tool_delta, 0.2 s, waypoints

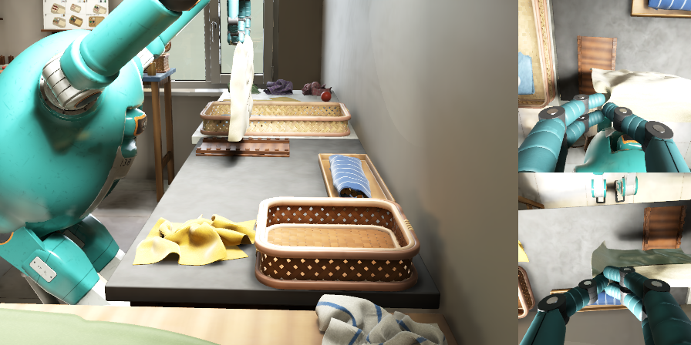R -53 74 1365, 1 100 0, 5 0 100, 0, tips 0 -5 143, 12 7 145, -12 7 146. L -44 74 1566, 0 100 -1, -5 -1 -100, 0, tips 0 6 143, 12 -8 146, -12 -7 146. Base. Camera 391, 0 27 96, 100 0 0

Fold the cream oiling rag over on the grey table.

R500499502500500500500t500512494i500490495m500489495 L500499502501500501500t500489495i500511495m500510495 B500501500
